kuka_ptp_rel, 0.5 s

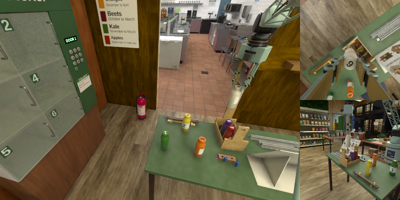R joints 8 38 73 0 69 34, 913 -131 409, 0 0 -100, -68 -73 0, 40. Torso joints 147. Base. Camera 66 231 814, 79 20 -57, 24 -97 0

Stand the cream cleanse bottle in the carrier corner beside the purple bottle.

PTP_REL {A1 -0.02, A2 2.15, A3 4.40, A4 -0.05, A5 -6.57, A6 0.57}
GRIP(28.9)
